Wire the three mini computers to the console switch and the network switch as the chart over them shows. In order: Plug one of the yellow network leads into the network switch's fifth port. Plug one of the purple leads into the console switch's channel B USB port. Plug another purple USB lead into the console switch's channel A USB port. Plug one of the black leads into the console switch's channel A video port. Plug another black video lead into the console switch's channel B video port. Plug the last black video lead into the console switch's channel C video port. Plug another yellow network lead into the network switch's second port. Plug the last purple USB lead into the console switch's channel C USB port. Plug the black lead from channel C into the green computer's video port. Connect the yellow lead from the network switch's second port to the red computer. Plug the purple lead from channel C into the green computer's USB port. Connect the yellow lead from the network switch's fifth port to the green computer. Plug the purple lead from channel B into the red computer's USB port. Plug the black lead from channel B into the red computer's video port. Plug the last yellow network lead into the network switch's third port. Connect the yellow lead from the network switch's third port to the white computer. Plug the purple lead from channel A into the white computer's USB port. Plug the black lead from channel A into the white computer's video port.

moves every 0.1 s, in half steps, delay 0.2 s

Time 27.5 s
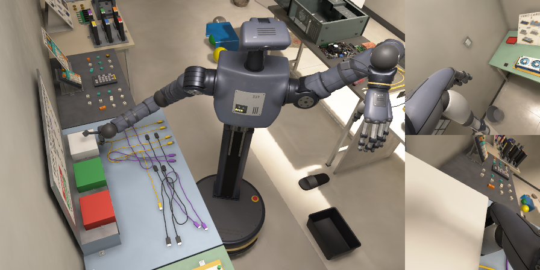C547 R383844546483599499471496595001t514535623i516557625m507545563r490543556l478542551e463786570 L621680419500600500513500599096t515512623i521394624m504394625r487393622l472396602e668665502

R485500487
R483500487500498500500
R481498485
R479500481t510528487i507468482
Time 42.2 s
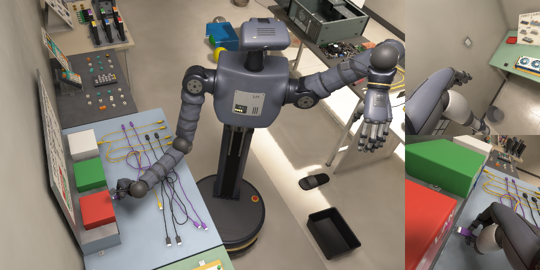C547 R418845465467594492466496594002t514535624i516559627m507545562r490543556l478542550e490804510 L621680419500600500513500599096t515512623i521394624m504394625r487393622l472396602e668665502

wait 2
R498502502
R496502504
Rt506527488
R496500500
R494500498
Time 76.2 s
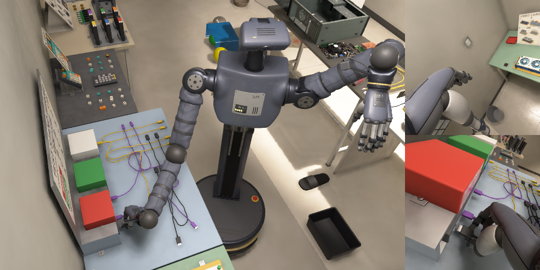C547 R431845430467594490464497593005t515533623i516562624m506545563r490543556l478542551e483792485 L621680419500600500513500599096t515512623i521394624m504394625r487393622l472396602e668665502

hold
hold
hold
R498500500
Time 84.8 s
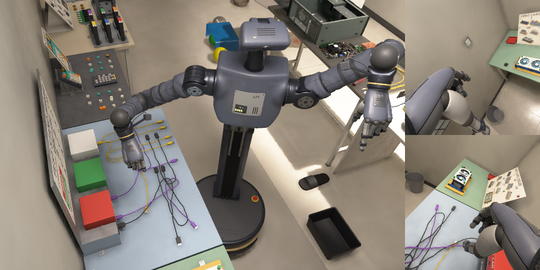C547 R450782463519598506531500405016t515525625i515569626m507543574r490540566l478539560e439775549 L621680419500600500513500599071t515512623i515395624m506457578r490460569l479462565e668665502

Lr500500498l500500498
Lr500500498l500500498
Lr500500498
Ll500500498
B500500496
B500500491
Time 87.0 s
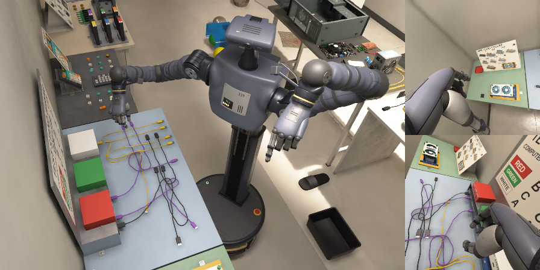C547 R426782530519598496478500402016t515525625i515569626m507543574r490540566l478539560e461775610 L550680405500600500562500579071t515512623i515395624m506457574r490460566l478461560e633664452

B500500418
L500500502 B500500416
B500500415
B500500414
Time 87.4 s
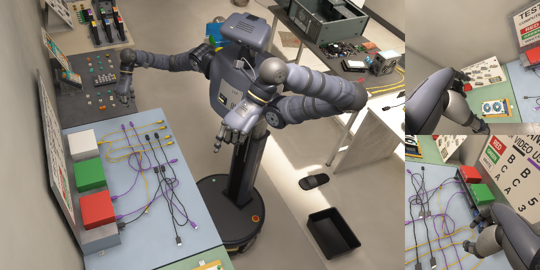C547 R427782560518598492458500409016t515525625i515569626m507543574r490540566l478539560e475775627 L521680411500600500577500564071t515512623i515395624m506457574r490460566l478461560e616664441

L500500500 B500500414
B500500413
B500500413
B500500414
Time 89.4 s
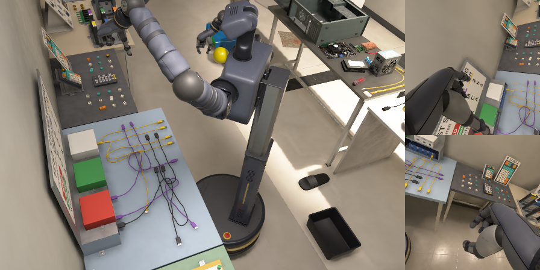C547 R519782669500598480400500499016t515525625i515569626m507543574r490540566l478539560e605775654 L426680520500600500591500458071t515512623i515395624m506457574r490460566l478461560e491664450

B500499475
R498498500 L500500498 B500499480
B500499486
R498500498 L498500496 B500499491
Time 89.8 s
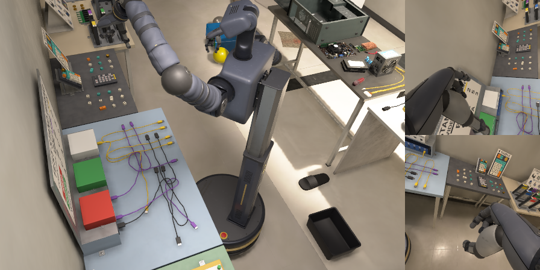C547 R530782672499598480400500507016t515525625i515569626m507543574r490540566l478539560e614775650 L425680531500600500587500451071t515512623i515395624m506457574r490460566l478461560e484665456

hold
hold
B500500500
hold
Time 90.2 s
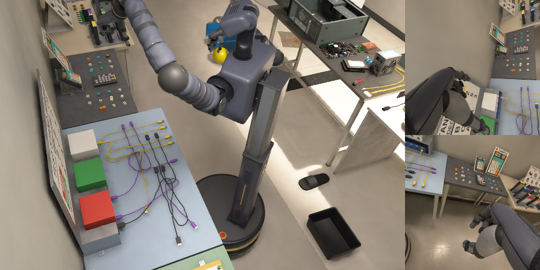C547 R532782673498598480400500509016t515525625i515569626m507543574r490540566l478539560e616775649 L425680533500600500586500449071t515512623i515395624m506457574r490460566l478461560e483665457

hold
hold
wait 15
L498506498
L494512496500502498500
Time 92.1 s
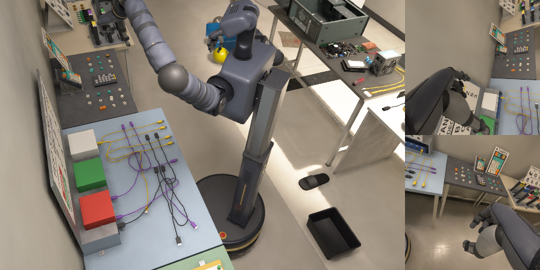C547 R532782673498598480400500509016t515525625i515569626m507543574r490540566l478539560e616775649 L425680533500600500586500449071t515512623i515395624m506457574r490460566l478461560e483665457

L492520492500504496500
L488530489500506496500e479524485
L485538485502508494500e475534479
L483546483502510492500e473538477
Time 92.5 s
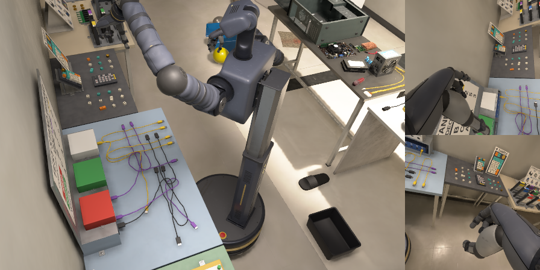C547 R532782673498598480400500509016t515525625i515569626m507543574r490540566l478539560e616775649 L423684531502600500585498447071t515512623i515395624m506457574r490460566l478461560e480668455

L481554481502510492500e471544475
L483562479502512494500e471552471
L485570477502514492500e473562467
L485576475504514492500e473568467
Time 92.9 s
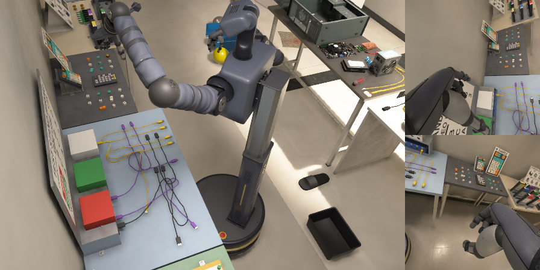C547 R532782673498598480400500509016t515525625i515569626m507543574r490540566l478539560e616775649 L420694528507600501581495442071t515512623i515395624m506457574r490460566l478461560e475674451

L487584473506514492500e474578465
L489590470506514492500e480584465
L495596470506514492500e486590465
L501600470508514492500e493596466
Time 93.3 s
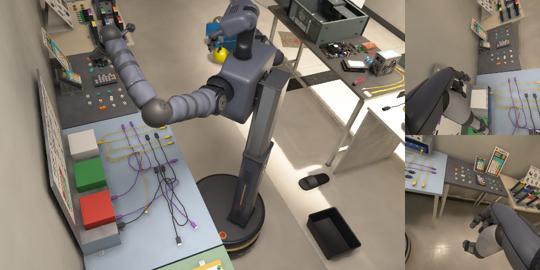C547 R532782673498598480400500509016t515525625i515569626m507543574r490540566l478539560e616775649 L417711522513599503574492433071t515512623i515395624m506457574r490460566l478461560e470689444

L507602470510514492500e503602466
L513604469510514494500e513606467
L519604469510512496500
L523602469510510498500
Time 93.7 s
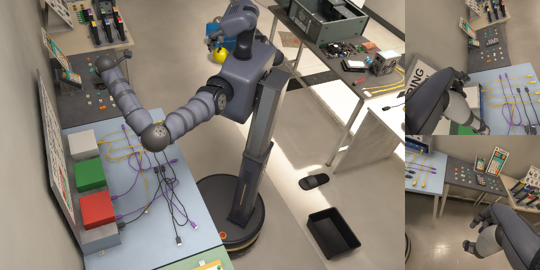C547 R532782673498598480400500509016t515525625i515569626m507543574r490540566l478539560e616775649 L418736515520598507565492424071t515512623i515395624m506457574r490460566l478461560e469716434

L525600469512506499500e545608478
L527596467512502501500e563600477
L530592461510498504500e575598483
L534586461510496506500e584592488
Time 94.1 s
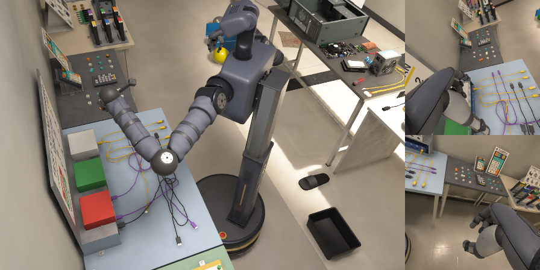C547 R532782673499598480400500509016t515525625i515569626m507543574r490540566l478539560e616775649 L423758509522596515561499421071t515512623i515395624m506457574r490460566l478461560e479740429

L536584460508494506500e590582494
L540580458504492506500e598574500
L544574456502490508500e604564506
L550568456500488508500e609554511
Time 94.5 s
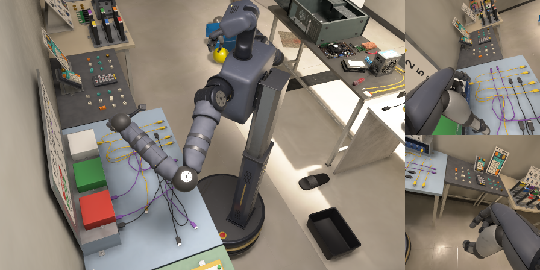C547 R532782673498598480400500509016t515525625i515569626m507543574r490540566l478539560e616775649 L431776500516596522564507424071t515512623i515395624m506457574r490460566l478461560e499758427

L552562456498486506500e609544515
L552556456496486506500e607532521
L554552456494486506500
L556546456492486504500
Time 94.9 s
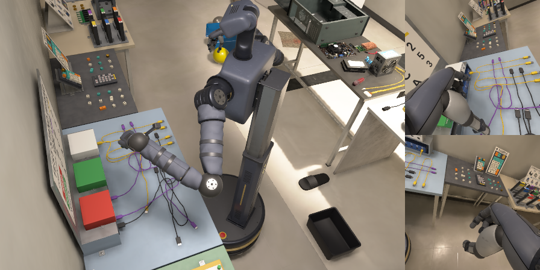C547 R532782673499598480400500509016t515525625i515569626m507543574r490540566l478539560e616775649 L440789491510597523570510430071t515512623i515395624m506457574r490460566l478461560e517767429

L556540456490486504500
L554532458488486505500
L552528462488486503500
L551524464488488501500
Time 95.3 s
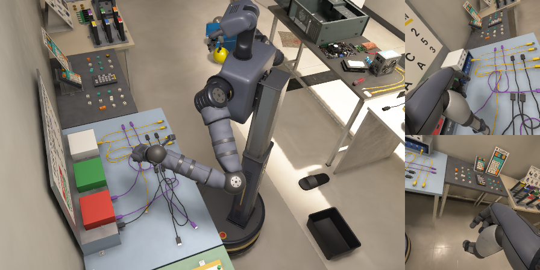C547 R532782673498598480400500509016t515525625i515569626m507543574r490540566l478539560e616775649 L454799480503599517578509438071t515512623i515395624m506457574r490460566l478461560e545770438

L547520466488490501500
L543514470486490501500e557492534
L539510474488490501500
L533508479490492500500
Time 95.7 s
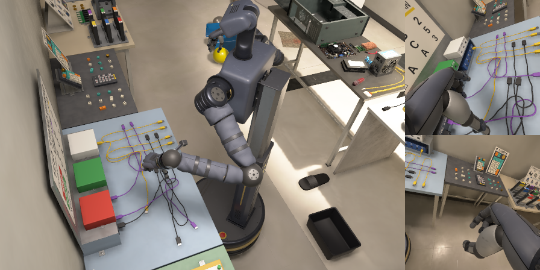C547 R532782673498598480400500509016t515525625i515569626m507543574r490540566l478539560e616775649 L463803473500600509583505444071t515512623i515395624m506457574r490460566l478461560e557768443

L527508481492494500500
L521506485494496498500
L516504489494498498500
L510502494
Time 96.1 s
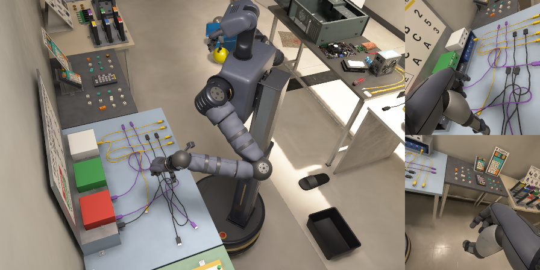C547 R532782673498598480400500509016t515525625i515569626m507543574r490540566l478539560e616775649 L470805468500600502586501449071t515512623i515395624m506457574r490460566l478461560e568766450

hold
hold
hold
hold
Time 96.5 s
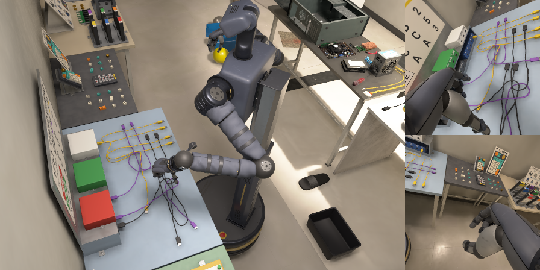C547 R532782673498598480400500509016t515525625i515569626m507543574r490540566l478539560e616775649 L471805467500600500586500449071t515512623i515395624m506457574r490460566l478461560e569765451

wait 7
L488510510496490496500t500495502i500510502e484532511
L477522523492482492500t500488502i500517502e466552511
L464534538488474489500t500489501i500516501e448560504
L456544548485466487500t500488500i500511500e430572509
L451554560489454486500t500491500i500511500e417592534
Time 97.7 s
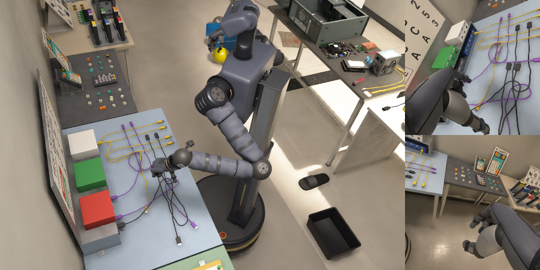C547 R532782673498598480400500509016t515525625i515569626m507543574r490540566l478539560e616775649 L468809470504600496590494457057t515504625i515408626m506457574r490460566l478461560e562774452

L451562572493446488500t500489500i500512500e416588546
L463566582502444498500t500489500i500511500e452556544
L481566583509448512500t500490500i500511500e498526542
L501566574513454521500t500490500i500506500e534506539
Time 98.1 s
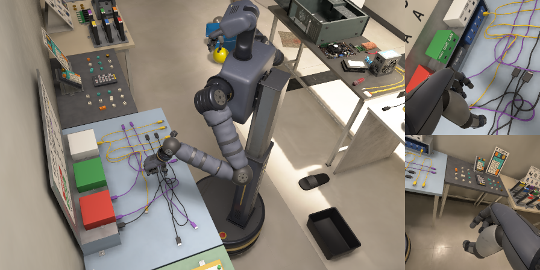C547 R532782673499598480400500509016t515525625i515569626m507543574r490540566l478539560e616775649 L459821484516599494598484491037t515492625i515422626m506457574r490460566l478461560e547791460

L511564564513462525500t500491500i500505500e545494532
L510562544509476520500t500501500e531488513
L505562524505486512500t501494499i501510498m500500499r500499499l501499498e508490492
L502552508t500497500i500501500m500499500r500499500l501499499e491492476
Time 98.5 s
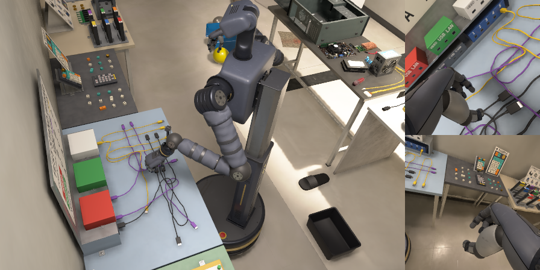C547 R532782673498598480400500509016t515525625i515569626m507543574r490540566l478539560e616775649 L458834499504600505598495519023t515481625i515429626m506457574r490460566l478461560e553791466

L500536502t500493499i500504499e485492473
L500516498t500488498i500508498m500500498r500500498l500500498e487494481
Lt499499500i499497500m500500501r500500501l500500501
L502500500m500500501
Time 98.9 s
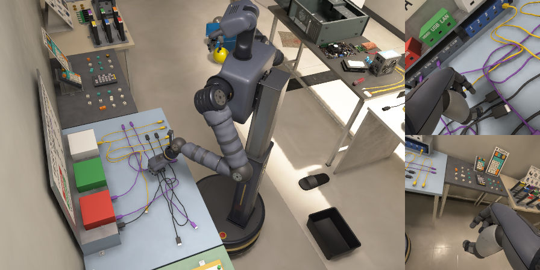C547 R531782673499598480400500509016t515525625i515569626m507543574r490540566l478539560e616775649 L458845502498600507597500525017t515477624i516434625m506456574r490459565l479461559e552790463

hold
L500502502t500497500i500503500
L496506506500498500500t500495500i500504500e492506502
L493510512500496500500t500495500i500504500e484510503
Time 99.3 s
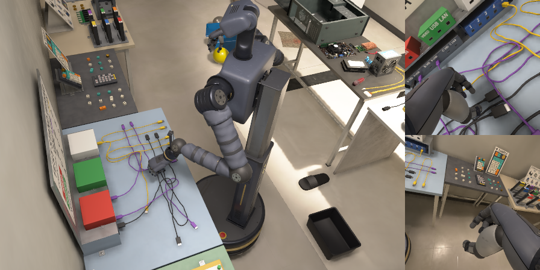C547 R532782673498598480400500509016t515525625i515569626m507543574r490540566l478539560e616775649 L458845502498600507597500525016t515475624i515431625m506456574r490460566l479461560e552789462

L494516510500496500500t500496500i500504500e484508499
L498522506t500497500i500504500e488504495
L498522500t501494498i501507498m500500499r500500499l500500499e492502496
L498518498t500499500i500502500m501500500r500501500e496500500
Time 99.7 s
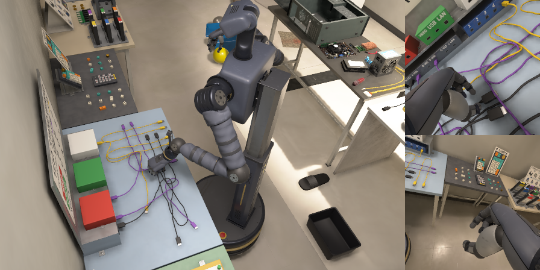C547 R532782673498598480400500509016t515525625i515569626m507543574r490540566l478539560e616775649 L458848504498600507596500527007t515469624i515437625m506456574r490460566l479461560e549791462

L500514500t501494499i501505499m500500499r500500499
L502508500t501489497i502511497m500500497r500500497l500500497
L502504500t502484494i503515494l501500497
L500502500t499505502i499494502m500500501r500500501l500500501
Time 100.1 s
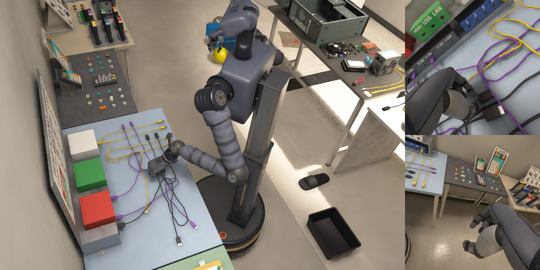C547 R532782673498598480400500509016t515525625i515569626m507543574r490540566l478539560e616775649 L457851504498600507596500527002t515466624i516441625m507456574r490460566l479461559e548791462

Lt499511503i498489503l500500502
Lt499510503i498490503
Ll500500501
Li499500500
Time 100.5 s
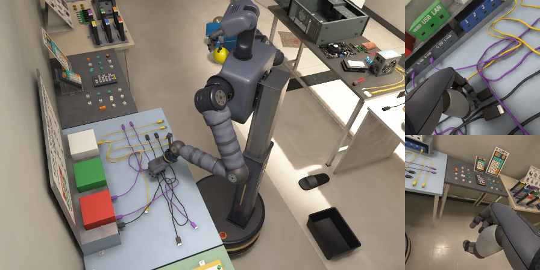C547 R532782673498598480400500509016t515525625i515569626m507543574r490540566l478539560e616775649 L457852504498600507596500527000t515463624i516442625m506456573r490460565l479461559e548791462

Lt500499500
Lt500508500i499492500
L504500498500504500500
hold
L506500500i500497500
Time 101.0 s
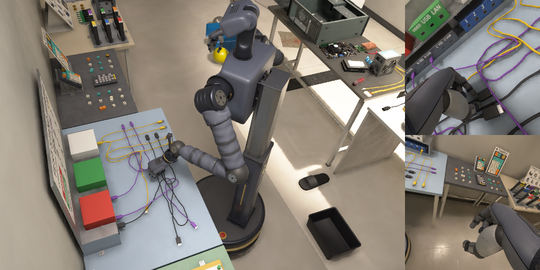C547 R532782673498598480400500509016t515525625i515569626m507543574r490540566l478539560e616775649 L457852504498600507596500527010t515471624i515435625m506456574r490460566l478461560e548791462

L506500502t500502500
L506500502
L500500500
L492500498
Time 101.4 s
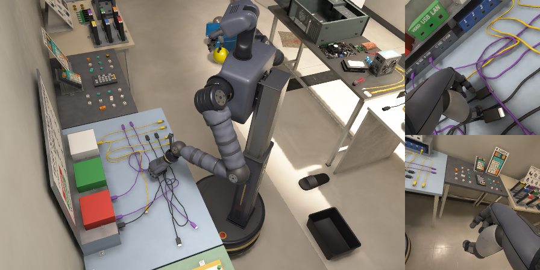C547 R532782673498598480400500509016t515525625i515569626m507543574r490540566l478539560e616775649 L459852504498600507597500526017t515475624i515431625m506456574r490460566l478461560e549790461

L490500500
L492500504
L496500510
L497500512
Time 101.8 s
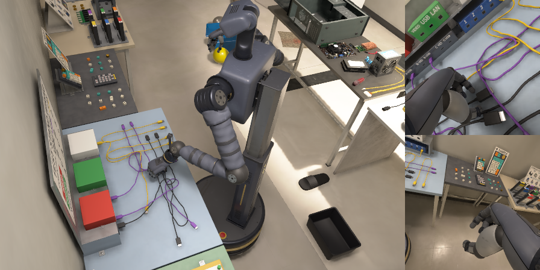C547 R532782673498598480400500509016t515525625i515569626m507543574r490540566l478539560e616775649 L457852504498600507597500526018t515476624i515431625m506456574r490460566l478461560e548791461

L497500512
L496498510
L498498508
hold
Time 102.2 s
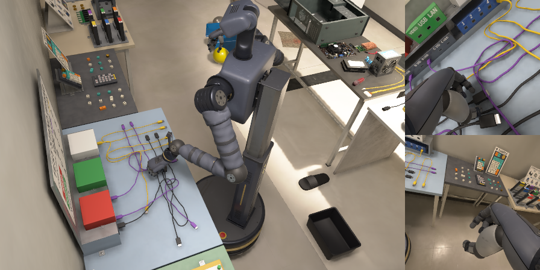C547 R532782673498598480400500509016t515525625i515569626m507543574r490540566l478539560e616775649 L457852507498600507597500526018t515476624i515431625m506456574r490460566l478461560e547792463

L500500500
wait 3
L502502498
L502506496
L502508496
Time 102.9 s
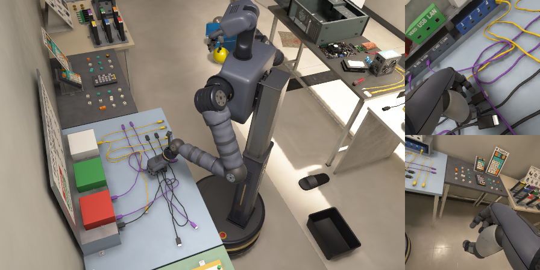C547 R532782673498598480400500509016t515525625i515569626m507543574r490540566l478539560e616775649 L457852507498600507597500526018t515476624i515431625m506456574r490460566l478461560e547793464

hold
hold
L500508498
Lt498500500
Lt499496500i500504500
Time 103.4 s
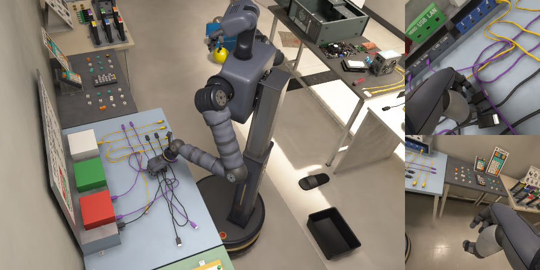C547 R532782673498598480400500509016t515525625i515569626m507543574r490540566l478539560e616775649 L457852507498600507597500526017t516476624i515431625m506456574r490460566l478461560e547792463

Lt499495500
Li500505500
Lt500496500i500505500
Lt500496500i500505500
Lt500496500i501506500
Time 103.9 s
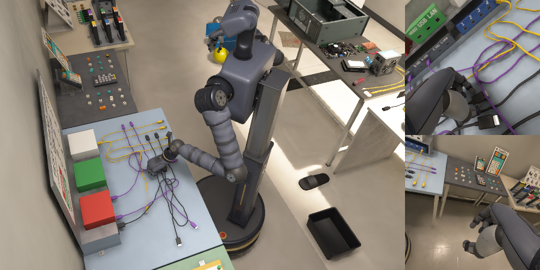C547 R532782673498598480400500509016t515525625i515569626m507543574r490540566l478539560e616775649 L456852507498600507597501526012t515472624i515433625m506456574r490460566l478461560e547793464

Lt500496500i501507500
Lt500496500i501508499
Lt499500500i500506499
Lt501488496i502516495m500500499r500500499l501500499
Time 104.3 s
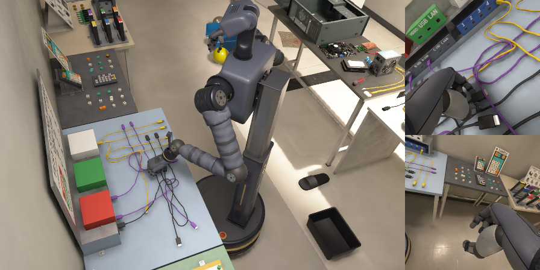C547 R532782673498598480400500509016t515525625i515569626m507543574r490540566l478539560e616775649 L456852507497600507597501526008t515468624i515435627m506456574r490460566l478461560e547792464

Lt503476490i505528488m500500497r500500497l501500497
Lt504467485i507535483
L504506500m500500497r500500497
L504500502m500500497r500500497l500500498
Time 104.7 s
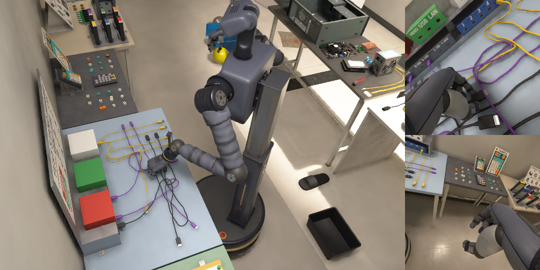C547 R532782673498598480400500509016t515525625i515569626m507543574r490540566l478539560e616775649 L456852507497600507597501526004t515467624i515438626m506456572r490460564l479461558e547792464

L502494502m500500497l500500498
L502490494m500500497r500500497l501499498
L503490484m500500497r500500497l501499498
L507492474
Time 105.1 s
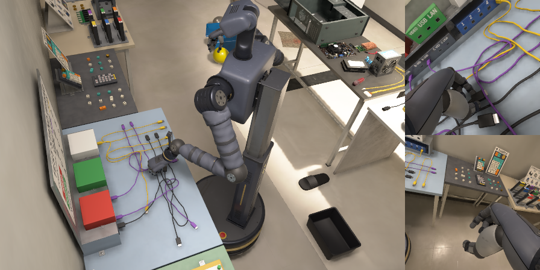C547 R532782673498598480400500509016t515525625i515569626m507543574r490540566l478539560e616775649 L457852507498600507597500526004t515466624i515438626m507456569r490460561l479461555e547792464

L509492470m500500497r500499497l500500498
L509488468
L509484472m500500497l500499498
L505480480e503480474
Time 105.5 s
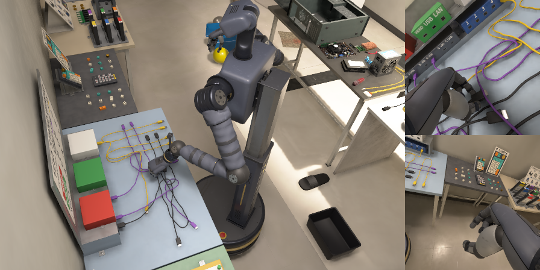C547 R532782673498598480400500509016t515525625i515569626m507543574r490540566l478539560e616775649 L458850502498600507597500526004t515466624i515438626m507456566r491460558l479460553e549789460

L503480486m500499498r499499499l500499499
L502486492
hold
Lr500498500
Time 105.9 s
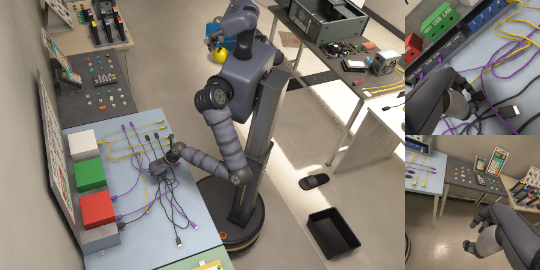C547 R532782673498598480400500509016t515525625i515569626m507543574r490540566l478539560e616775649 L459845497498600507597500526004t515466624i515438626m507455563r490459556l479459551e550785454

hold
hold
hold
L498482496502494500500
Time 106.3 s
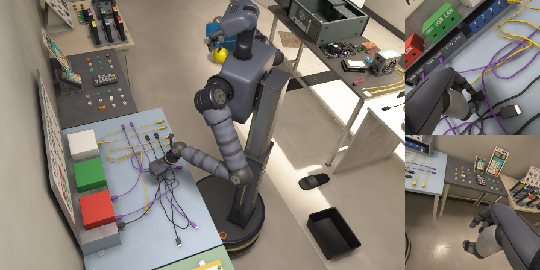C547 R532782673498598480400500509016t515525625i515569626m507543574r490540566l478539560e616775649 L459845497498600507597500526005t515466624i515438626m507455562r490457556l478458551e550785454

L496466490504488500500t503470487i506532485
L493468478504476502500t503471487i506531486
L489482466506464504500t503472488i506530486e511512526
L482490457508452504500e501514518
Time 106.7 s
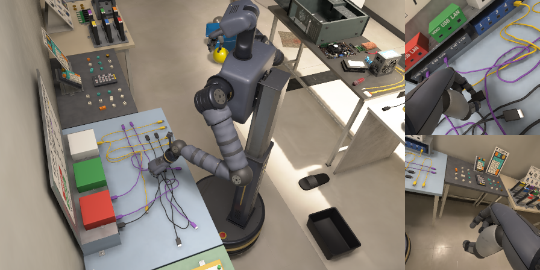C547 R532782673498598480400500509016t515525625i515569626m507543574r490540566l478539560e616775649 L458840495497600509594500535005t515466624i516438626m507455562r490457556l478458551e552785456

L480494447508442506500i506530487e488514509
L478496443508436508500t503473488e484516511
L478496443508436510500e478520511
L478498445508436510500e472520509
